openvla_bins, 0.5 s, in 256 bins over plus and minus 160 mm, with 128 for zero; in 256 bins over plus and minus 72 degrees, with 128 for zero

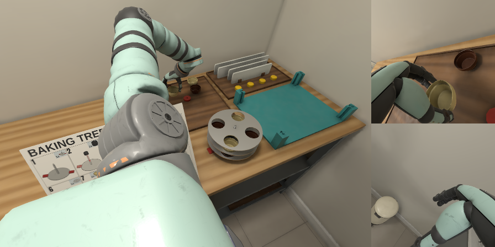R 580 460 -117, 3 65 76, 92 -31 23, 81, tips 13 -10 103, 18 89 104, 3 90 105. L -61 -165 824, 3 65 76, 96 19 -20, 52, tips 13 -6 104, 18 -70 105, 3 -71 105. Base. Head 67 48. Camera 612, -2 -66 -75

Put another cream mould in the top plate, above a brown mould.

128 129 128 128 128 128 255 128 128 128 128 128 128 128 128 128 185 163 63 128 133 134 117 128 128 128 128 128 128 128 128 128 128 128 128 128 128
